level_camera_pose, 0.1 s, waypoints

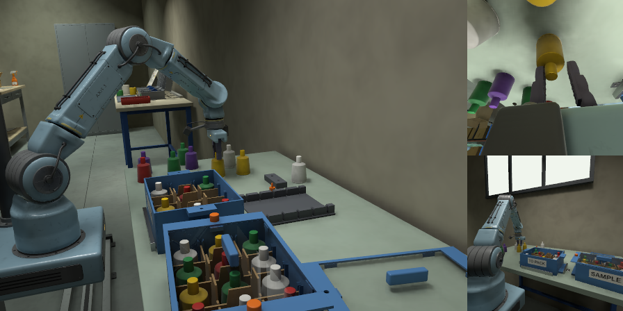R -73 323 1294, 1 100 0, 29 0 -96, 30. Base. Camera 401, -1 25 97, 100 4 0
R482581573501600500529500404030 B500500500

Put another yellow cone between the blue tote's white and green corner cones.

R482581574499600500530500404000
